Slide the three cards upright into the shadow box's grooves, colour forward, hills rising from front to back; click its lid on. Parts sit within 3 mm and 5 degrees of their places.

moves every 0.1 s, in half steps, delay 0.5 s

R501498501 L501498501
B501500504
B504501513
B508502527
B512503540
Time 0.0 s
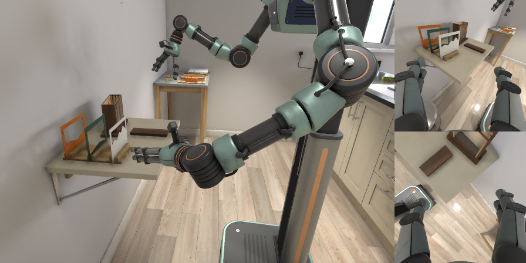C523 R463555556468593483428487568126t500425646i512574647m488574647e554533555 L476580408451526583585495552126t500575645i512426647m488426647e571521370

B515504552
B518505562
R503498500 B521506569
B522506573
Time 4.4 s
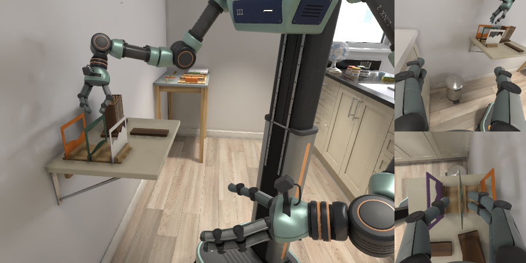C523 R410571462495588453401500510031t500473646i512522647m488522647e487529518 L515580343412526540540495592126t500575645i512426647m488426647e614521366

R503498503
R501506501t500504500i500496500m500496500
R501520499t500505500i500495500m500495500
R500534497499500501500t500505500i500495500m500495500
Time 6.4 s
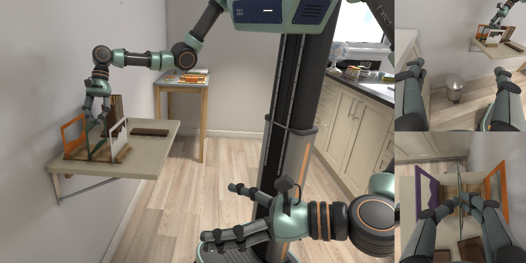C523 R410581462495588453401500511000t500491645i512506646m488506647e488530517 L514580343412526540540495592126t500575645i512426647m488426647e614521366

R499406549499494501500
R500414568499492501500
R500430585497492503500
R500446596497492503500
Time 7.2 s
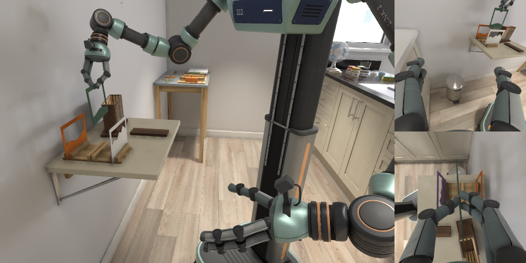C523 R410549474496588452400498505000t500492645i512506647m488506646e482525529 L515580343412526540540495592126t500575645i512426647m488426647e614521366

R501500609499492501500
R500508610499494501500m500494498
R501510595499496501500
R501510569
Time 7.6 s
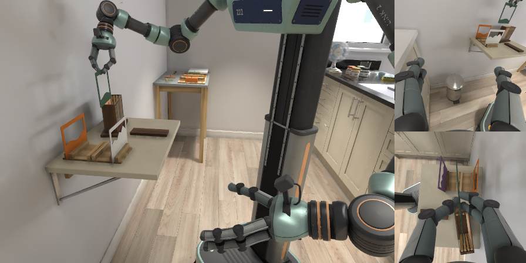C523 R409542496498586450400497499000t500492645i512506647m488506646e481515551 L515580343412526540540495592126t500575645i512426647m488426647e614521366

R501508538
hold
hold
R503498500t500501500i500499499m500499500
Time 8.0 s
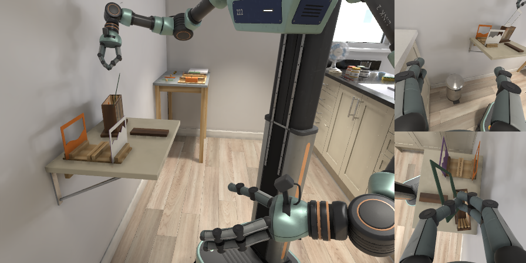C523 R409542519499586449400496494000t500495643i512503645m488503645e485503569 L514580343412526540540495592126t500575645i512426647m488426647e614521366

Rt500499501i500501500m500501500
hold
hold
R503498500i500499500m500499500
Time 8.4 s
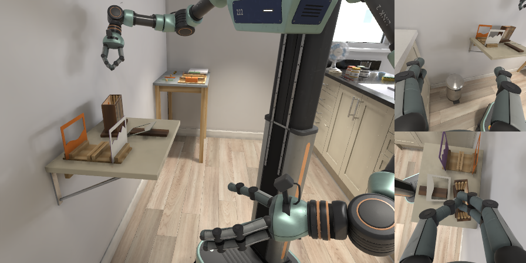C523 R409544526499586449400495493000t500495643i512503645m488502645e487498574 L514580343412526540540495592126t500575645i512426647m488426647e614521366

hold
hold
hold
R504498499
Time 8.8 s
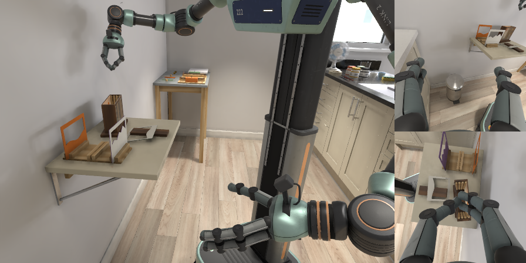C523 R409544526499586449400495493000t500494644i512504646m488504645e487498574 L514580343412526540540495592126t500575645i512426647m488426647e614521366

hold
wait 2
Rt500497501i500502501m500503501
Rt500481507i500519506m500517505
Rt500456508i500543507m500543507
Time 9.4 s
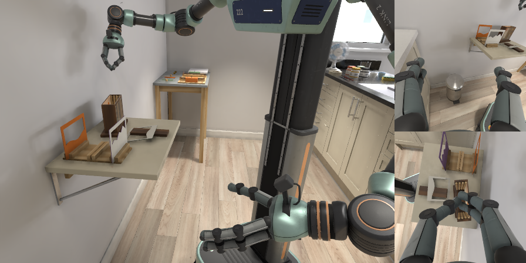C523 R409544526499586449400495493000t500494644i512504646m488504646e487498574 L514580343412526540540495592126t500575645i512426647m488426647e614521366

Rt500446503i500557502m500557503
Rt500457497i500551495m500543499
Rt500473494m500526496
Rt500484495i500516495m500518494
hold
Rt500494498
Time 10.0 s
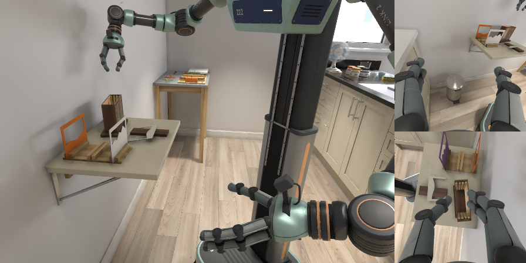C523 R409544526499586449400495493048t500465653i512531653m488530653e487498574 L514580343412526540540495592126t500575645i512426647m488426647e614521366

R508506500503506494500t500506499i500493500m500495499
R523522500508518486500t500511499i500489499m500489499
R542544500517534472500t500511499i500490499m500489499
R565562500527554459500t500509499i500490499m500489499
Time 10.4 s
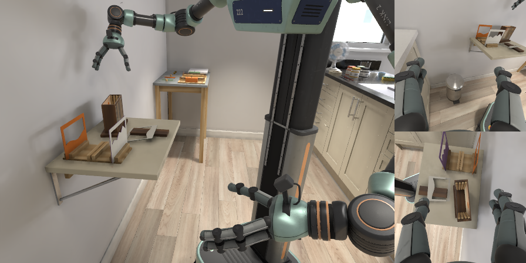C523 R409544526499586449400495493125t500428647i512572647m488568649e487498574 L514580343412526540540495592126t500575645i512426647m488426647e614521366

R576574500531566455500t500507500i500489500m500488500
R578580501531572458500t500506500i500488500m500487500
R572586501530574462500t500506500i500488500m500487499
R562592500530574467500t500507500i500488496m500487494
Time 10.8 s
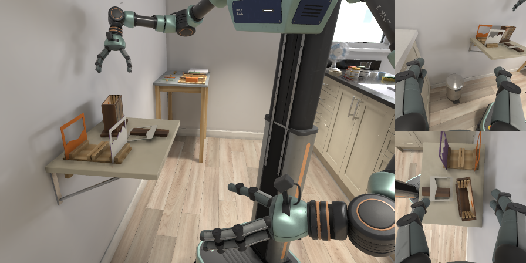C523 R412547526501588452400503502112t500434646i512564647m488564647e488499574 L514580343412526540540495592126t500575645i512426647m488426647e614521366

R552596499528572475500t500507500i500488491m500487488
R547604496525572480500t500508500i500487485m500488486
R538606493524568484500t500509497i500489488m500489490
R533604493521566487500t500510493i500489493m500490495
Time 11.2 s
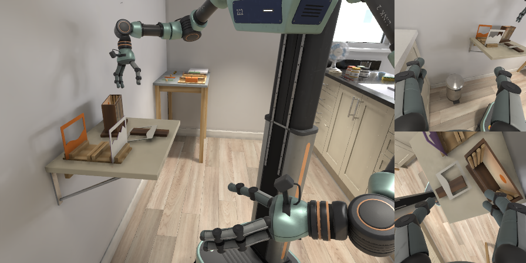C523 R428564526512594469419527552090t500443646i512551647m488549646e494504574 L515580343412526540540495592126t500575645i512426647m488426647e614521366

R525590494518558490500t500510489i500490497m500490498
R517566497516544493500t500512486i500494499m500495499
R508538497511526497500t500510490i500495500m500496500
Rt500508495i500496500
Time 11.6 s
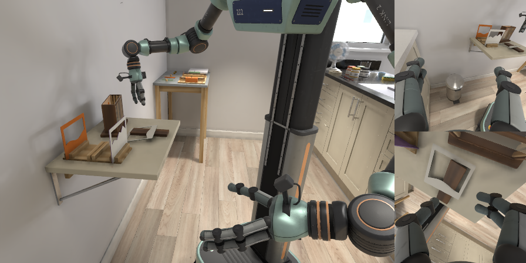C523 R438586526516597481462524589064t500452646i512534635m488532633e501517568 L514580343412526540540495592126t500575645i512426647m488426647e614521366

Rt500506499i500497500
R501498501500500500500t500506500m500499500
hold
Rt500505499i500499499m500498499
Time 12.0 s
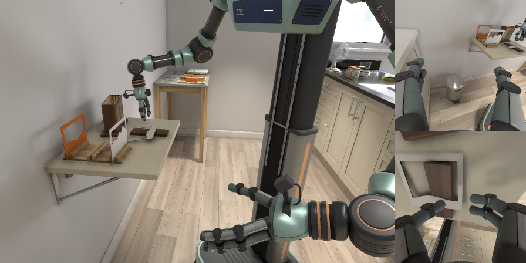C523 R443604525517598487500513599039t500467632i512524631m488523630e506527557 L514580343412526540540495592126t500575645i512426647m488426647e614521366

Rt500503500i500499500m500499500
Rt500501499i500498499m500498499
Rt500501500i500500501m500501500
hold
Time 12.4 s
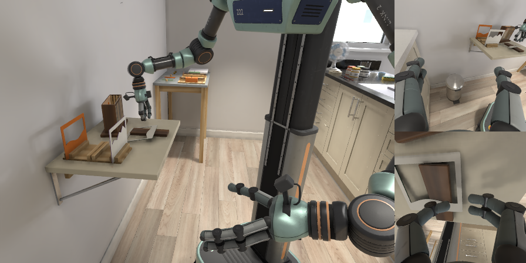C523 R443605525517598488503512599029t500475630i512521631m488521631e507528555 L515580343412526540540495592126t500575645i512426647m488426647e614521366

Rt500500501m500501501
R500498503
hold
R500498503
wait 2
R506512497508500503500
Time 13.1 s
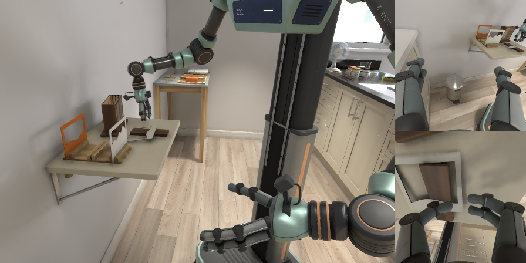C523 R443605525517598488502512599025t500478629i512520631m488521630e507528555 L514580343412526540540495592126t500575645i512426647m488426647e614521366

R507524493514500506500
R507528493510500504500
R507526496
R506522497
R504516499
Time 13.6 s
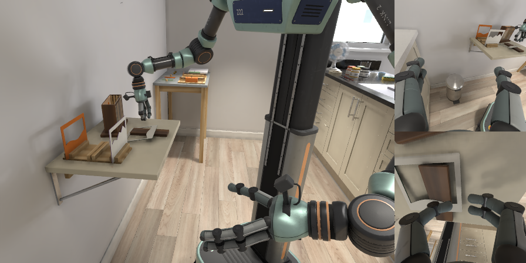C523 R443605525517598489502511599025t500478630i512520631m488521631e506528555 L514580343412526540540495592126t500575645i512426647m488426647e614521366

R503508500
R503506500
hold
hold
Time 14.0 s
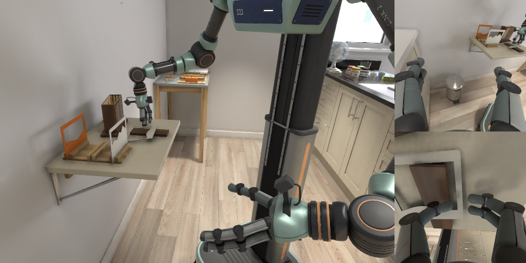C523 R444611523515599494502505600025t500478630i512520631m488521631e508531550 L515580343412526540540495592126t500575645i512426647m488426647e614521366

hold
Rt500505500i500494500m500495500
hold
Rt500505500m500495500
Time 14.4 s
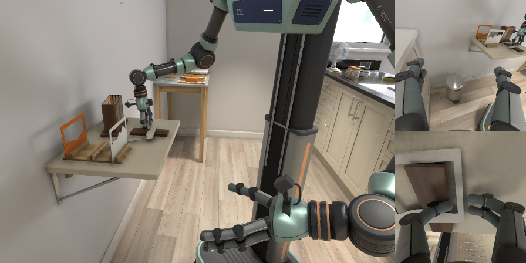C523 R444613523515599494502505600025t500478630i512520631m488521631e509532549 L514580343412526540540495592126t500575645i512426647m488426647e614521366

Rt500503500i500494500m500495500
Rt500503500i500494500m500495500
Rt500503500i500494500m500495500
Rt500504500i500494500m500495500
Rt500504500i500494500m500495500
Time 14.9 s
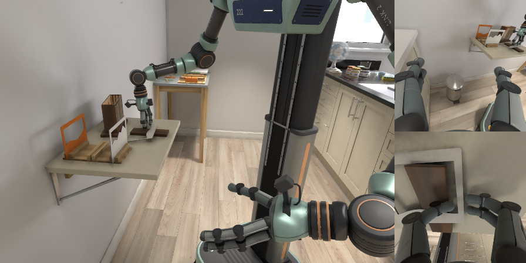C523 R444613523515599494502505600017t500482630i512516631m488517631e509532549 L514580343412526540540495592126t500575645i512426647m488426647e614521366

Rt500501500i500498500m500495500
Rt500499499m500495500
Rt500503498i500496497m500499499
Rt500504497i500496497m500500498
